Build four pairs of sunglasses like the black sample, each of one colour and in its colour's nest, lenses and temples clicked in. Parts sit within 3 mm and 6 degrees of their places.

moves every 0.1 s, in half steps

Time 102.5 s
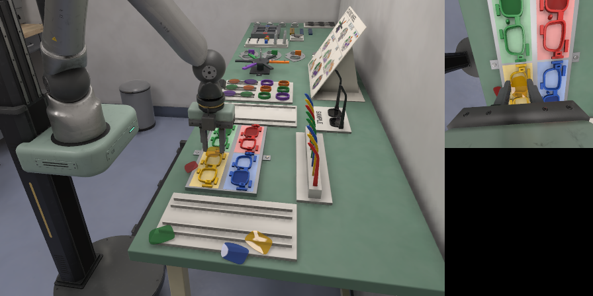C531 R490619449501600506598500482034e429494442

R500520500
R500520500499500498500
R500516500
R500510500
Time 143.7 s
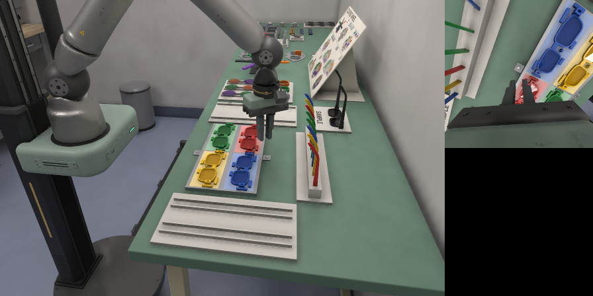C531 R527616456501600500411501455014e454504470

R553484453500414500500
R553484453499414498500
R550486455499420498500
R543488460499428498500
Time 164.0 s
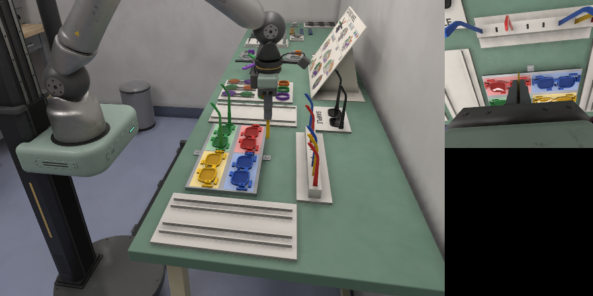C531 R525603462503600500482500402003e446498465

R399506467500500504500
R404506469
R418506474
R441504481
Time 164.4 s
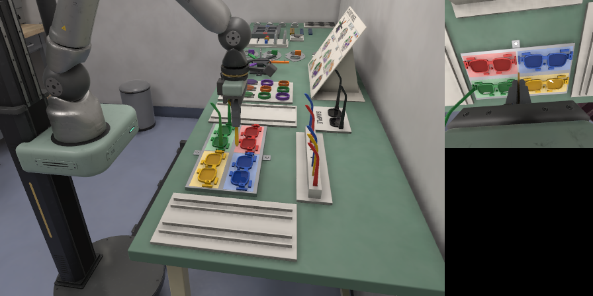C531 R504604455501600500482500402003e432490465

R464502488
R482502495
hold
hold
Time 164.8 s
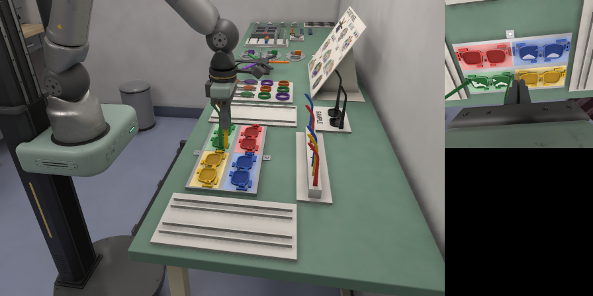C531 R499605454501600500482500402003e429489465

hold
R490500502500502500500
R479502503
R478504504
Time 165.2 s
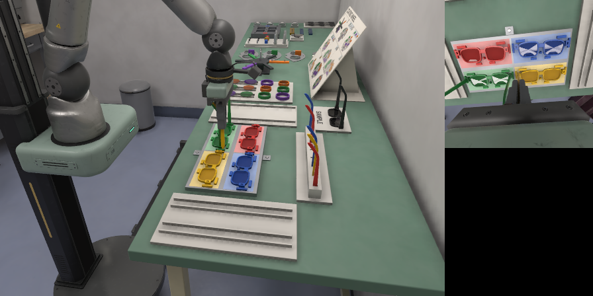C531 R496605454501600500481500402003e427488465

R480508505
R488506503
R496506502
R502506499
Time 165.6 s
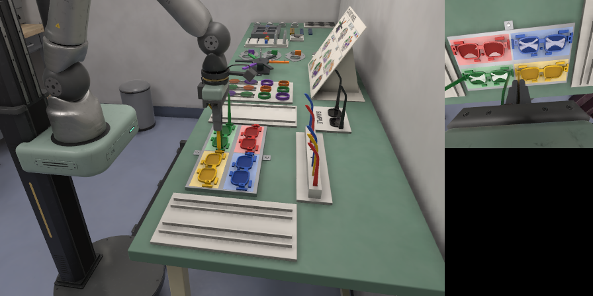C531 R494607455501600500481500402003e426488465

R502506499
R500508500
R500512500
R500516500
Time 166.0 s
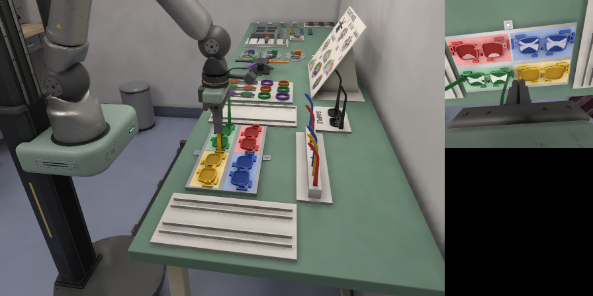C531 R494608455501600500481500402003e428488465

R500516500
R500514500
hold
R500508500
R500502500
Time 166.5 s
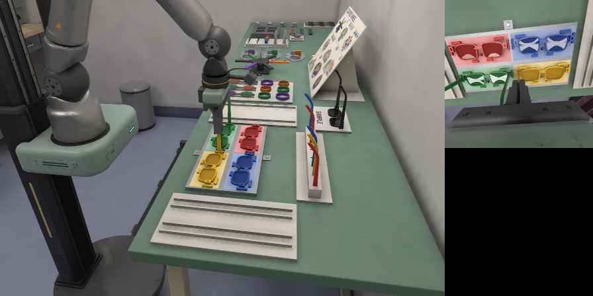C531 R494609455500600500481500402003e428488465

R500500500
hold
hold
R500500500500500500511
hold
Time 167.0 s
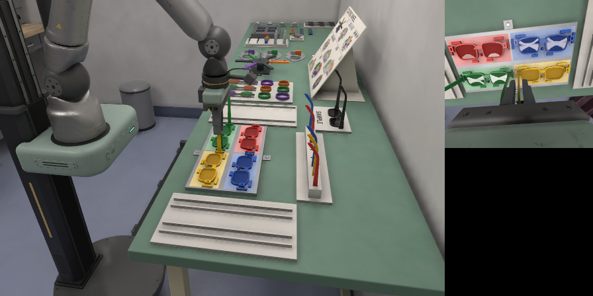C531 R494609455501600500481500402014e428488465

hold
hold
R506500499
R516500497
R534500489
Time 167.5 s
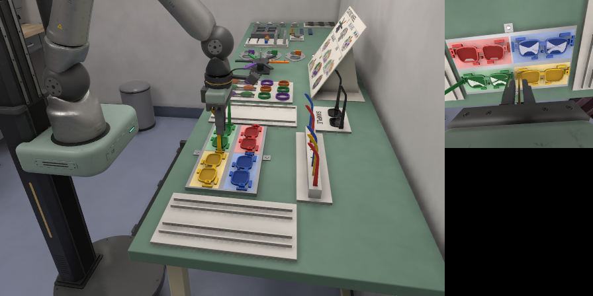C531 R496608454500600500481500402014e429489465

R556502478e539520480
R572504465e549528473
R576504450e552532469
R576504441
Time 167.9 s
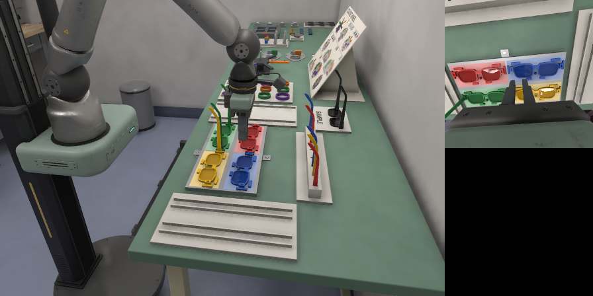C531 R512609445500600500481500402014e439495459

R578504435499500498500
R578504435499498498500
R576504436
R573506440499500498500
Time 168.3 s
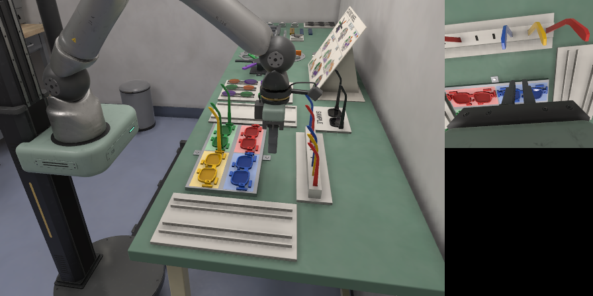C531 R527610432500600500482500402014e451505451

R565506446
R551504457
R535502471
R519500484499498498500
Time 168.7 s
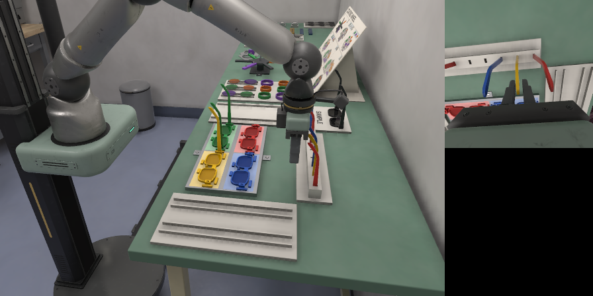C531 R539611422501600500482500402014e459514446

hold
hold
hold
hold
R511500499
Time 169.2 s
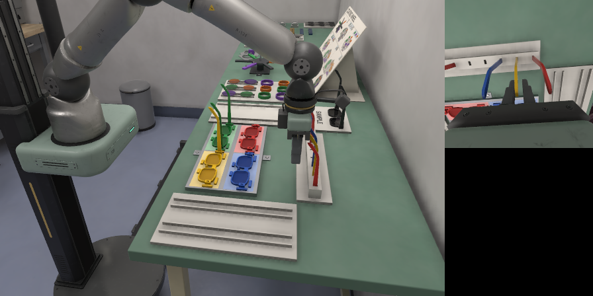C531 R540611421502600499483500402014e460515446

R522500499
R535502495502500499500
R547500492
R541500494
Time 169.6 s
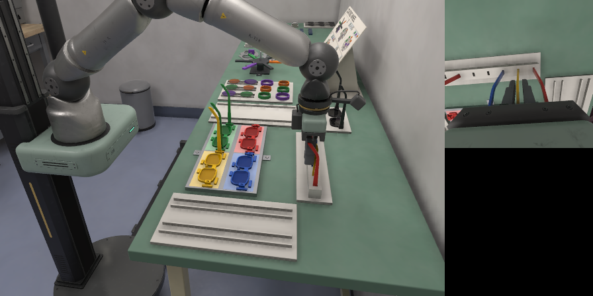C531 R548611420502600500483501402014e464521445

R528500498
hold
hold
R500500500499500498486
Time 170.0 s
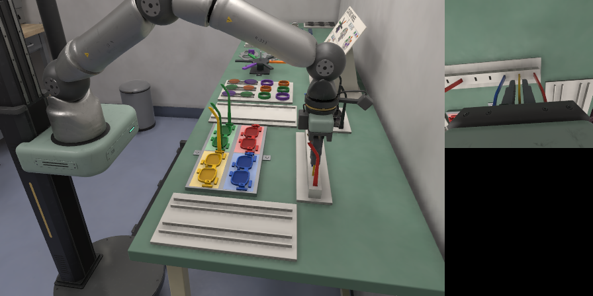C531 R550611420502600500483500401012e467524445

hold
hold
hold
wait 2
R500490500
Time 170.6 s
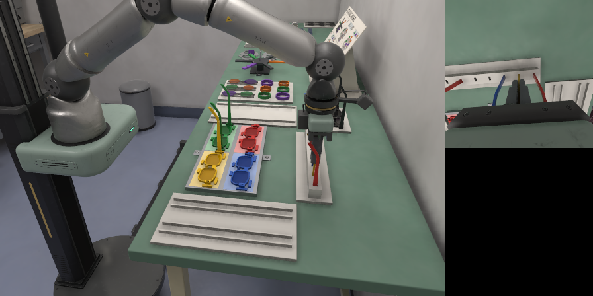C531 R550610420503600500483500401003e466524445

R500478500
R500468500
R500464500
R500466500
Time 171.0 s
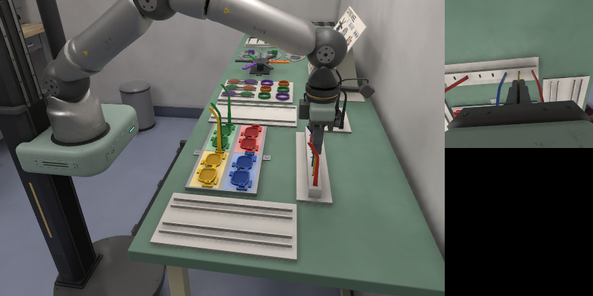C531 R550603420503600500483500401003e465522445

R497476499
R487490500
R473500499
R451502499501502502500
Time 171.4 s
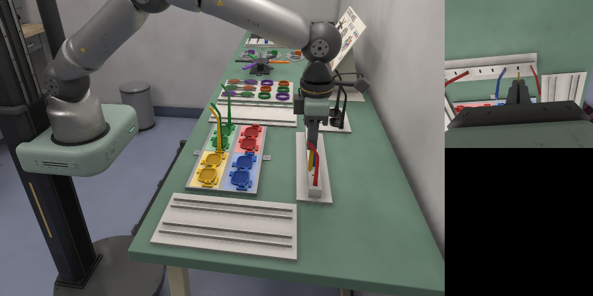C531 R546602420503600500483500402003e462518446

R428504498
R411504497
R400504498
R398504499
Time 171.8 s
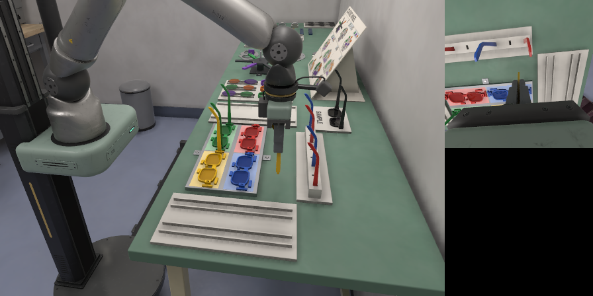C531 R526603420502600500482500402003e450505447

R398506499499500503500
R398506499
R401506500
R407504499501502502500
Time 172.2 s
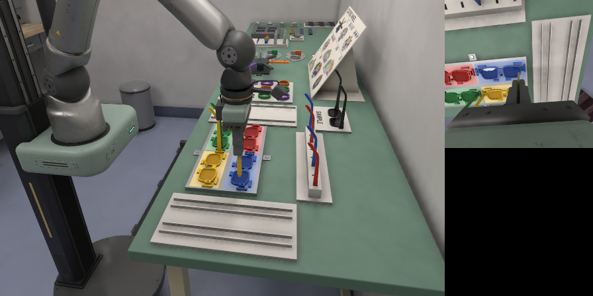C531 R503604419502600500482500402003e436495450

R420504499
R442504498
R466502498501500502500
R487500500
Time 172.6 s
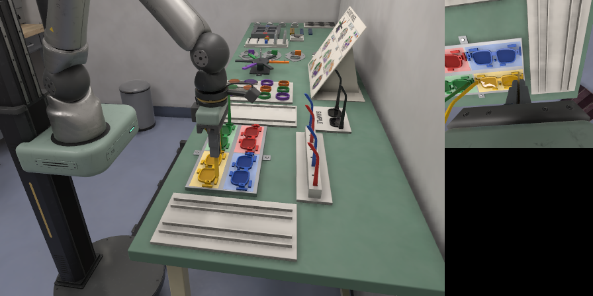C531 R492604419501600500481500402003e428491452

R496500500
hold
hold
R489502501501500502500
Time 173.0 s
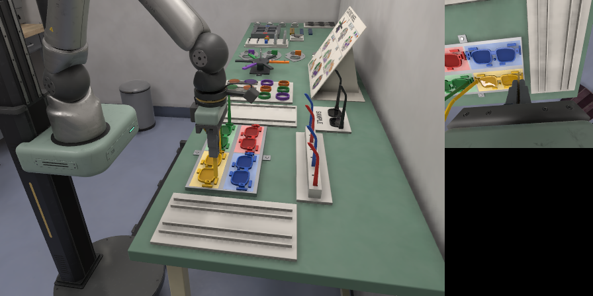C531 R492605419500600500481500402003e428491452

R479504503
R477504502499500503500
R481506502
R490508502
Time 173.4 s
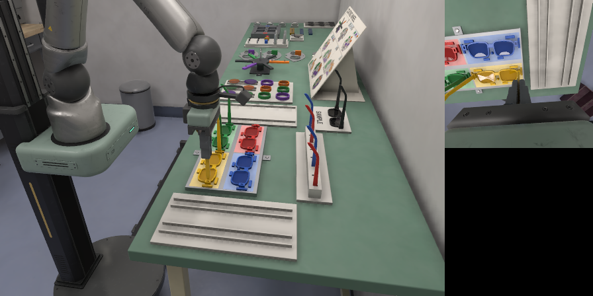C531 R487606420499600500481500402003e426490453

R497506499
R500506500
R500506500
R500510500
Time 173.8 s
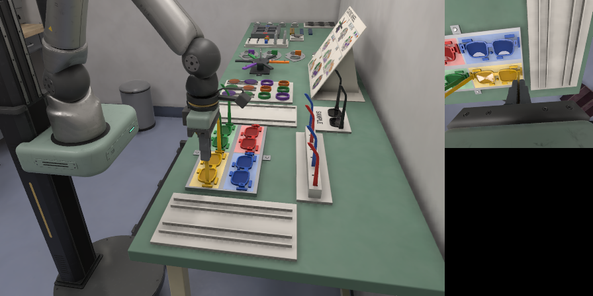C531 R487607420499600500481500402003e426490452

R500512500
R500514500
R500516500
R500516500
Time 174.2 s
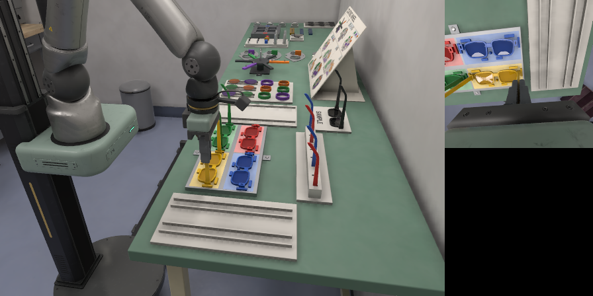C531 R487609420499600500481500402003e427490452

R500514500
R500508500
R500502500
R500500500
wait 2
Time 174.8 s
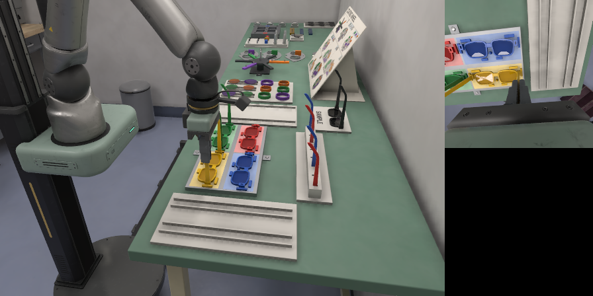C531 R487609420499600500481500402003e427490452

R500500500500500500511
hold
hold
hold
R506500499
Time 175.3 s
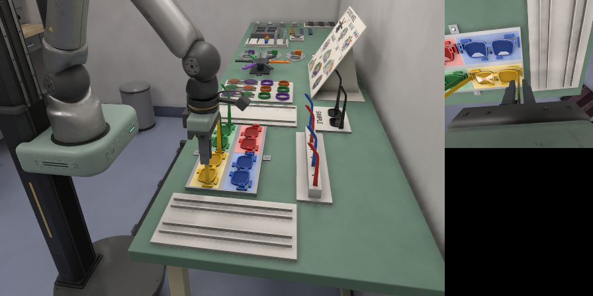C531 R487609420499600500481500402014e427490452

R521500497
R543502493
R567504489
R588504486
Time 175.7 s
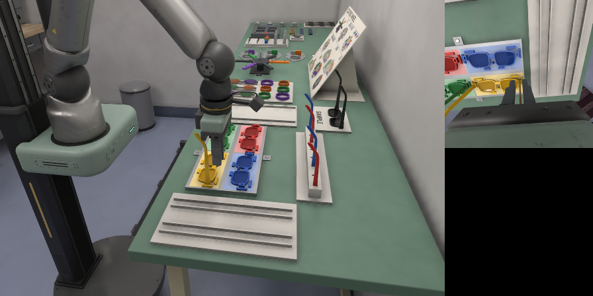C531 R496609418499600500481500402014e433494449

R601504484501498497500
R607506484
R608506485498500496500
R604506487498500496500
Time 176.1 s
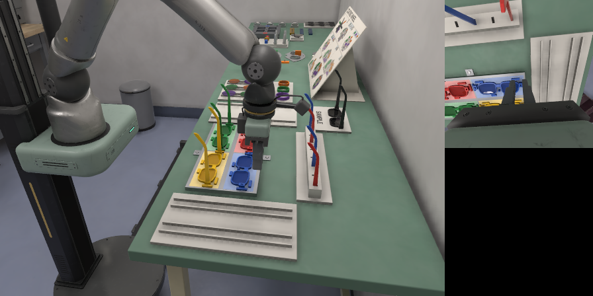C531 R516610415500600500482500402014e448505445

R595504487
R576504487
R549504493499498498500
R527502496
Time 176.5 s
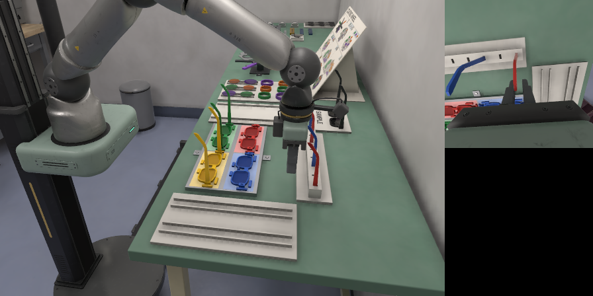C531 R535611412500600500482500402014e459516442

hold
hold
hold
hold
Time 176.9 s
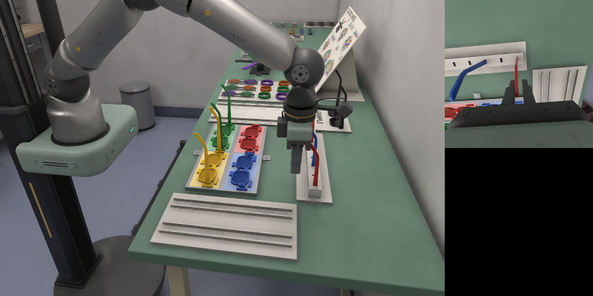C531 R537611412501600500483500401014e459516442

R510500498
R522498496499500498500
R537500494
R547500492
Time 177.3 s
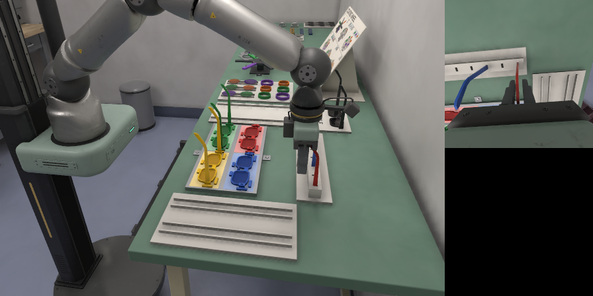C531 R542611411502600499483500401014e462520442

R541500494
R527500496
R513498499
hold
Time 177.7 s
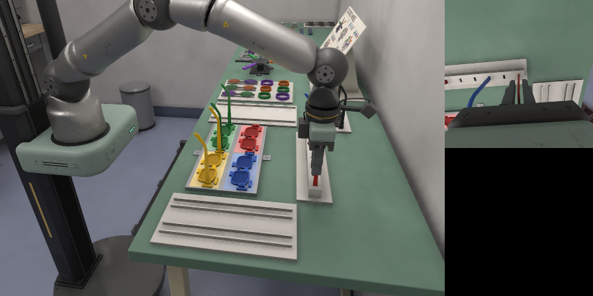C531 R549611410502600499483500401014e466526441

hold
R500500500502502499486
hold
R500500500500500500500
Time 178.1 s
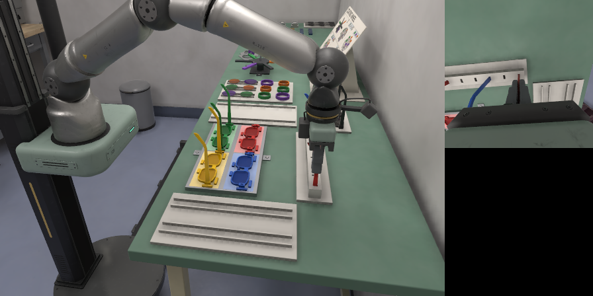C531 R549610410502600500482500402003e466526441

hold
hold
hold
R500490500
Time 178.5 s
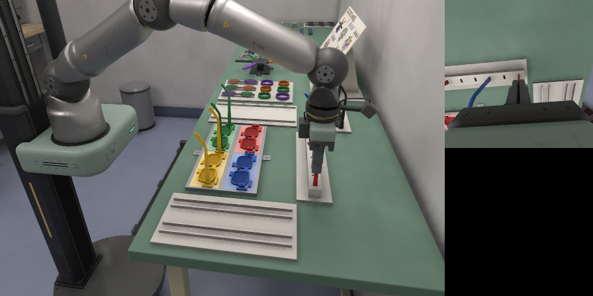C531 R549610410502600500482500402003e466526441

R500478500
R500468500
R500464500
R498468501
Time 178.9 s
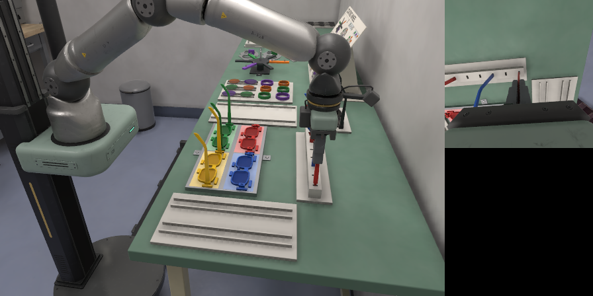C531 R549603410502600500482500402003e465524441

R498478501
R493490510
R488498521
R476502540
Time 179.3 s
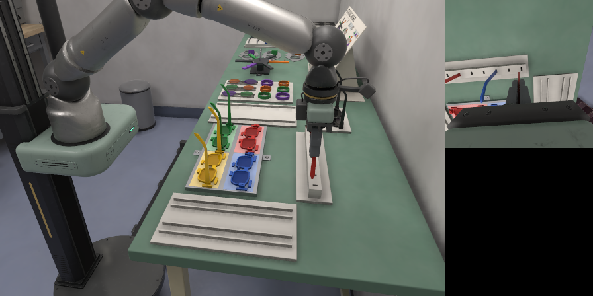C531 R547601413502600500482500402003e463521443

R464504556500502500500
R456504571
R451504580501502502500
R447504582
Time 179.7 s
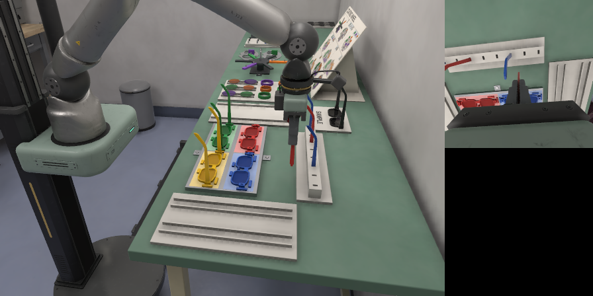C531 R537602430502600500481500402003e456509451

R448504583501502502500
R448506583e463462530
R449506581
R454504572501502502500
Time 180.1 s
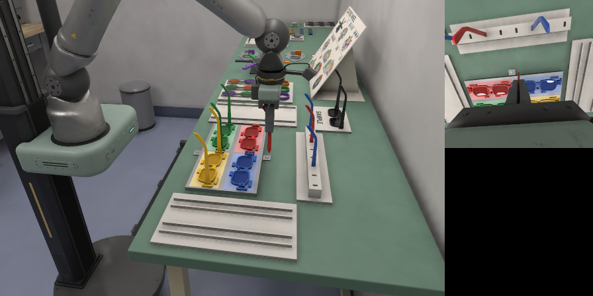C531 R526604446502600500480500402003e448500458

R461504564
R473502546
R482500528501500502500
R492500512
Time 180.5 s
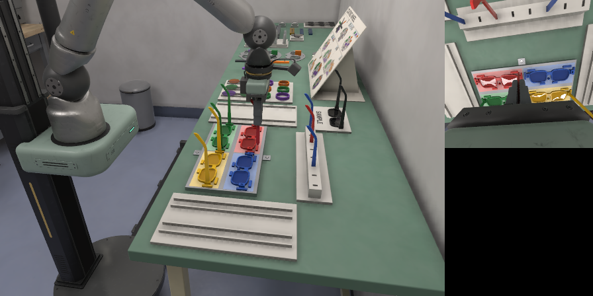C531 R520604457500600500479500402003e444497463

hold
hold
R490504502
R480506505501500502500
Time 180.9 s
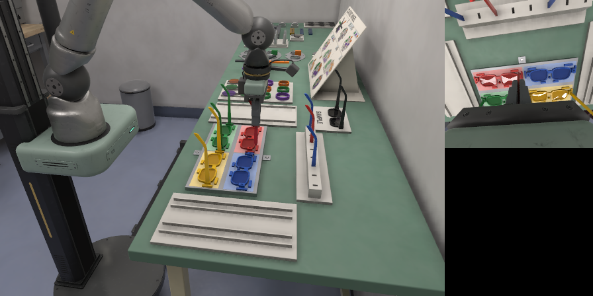C531 R519605457500600500479500402003e443496463

R478504504
R479506503
R488506503
R498506501
